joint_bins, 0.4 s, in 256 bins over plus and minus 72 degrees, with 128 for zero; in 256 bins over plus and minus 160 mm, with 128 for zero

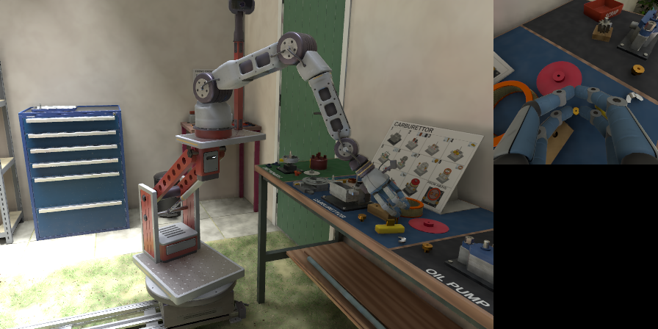R joints -11 65 88 -20 -21 102, 987 182 56, 68 26 -68, 36 -93 0, 0, tips 18 -7 144, 18 5 143, -18 12 146, -18 -12 146. Torso joints 520. Base. Camera 1515 -885 473, -75 62 -25, 63 77 1

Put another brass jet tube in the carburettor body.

128 124 130 126 130 130 7 128 123 130 128 135 131 128 134 131 128 122 131 128 128 128 128
